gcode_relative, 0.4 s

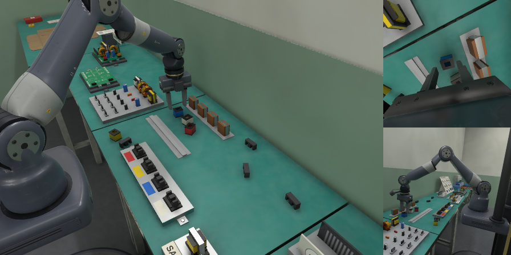R 573 245 52, 0 -1 -100, 99 -13 0, 48. Base. Camera 170 -627 618, 38 72 -58, 87 -49 -5

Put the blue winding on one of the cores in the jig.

G91 G1 X0.7 Y0.4 Z0.6
